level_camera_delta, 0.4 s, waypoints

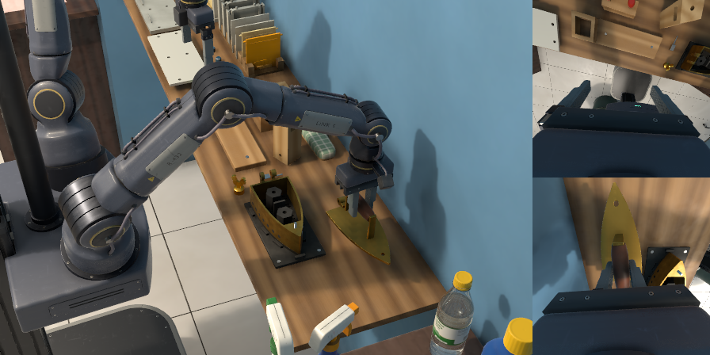R 191 1082 1132, 0 100 0, -91 0 -42, 27. L -169 915 1498, 0 100 0, 48 0 -88, 110. Base. Camera 2018, -1 66 75, 100 1 0

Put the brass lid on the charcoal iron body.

R360445559500507500473 L500500500 B500500500
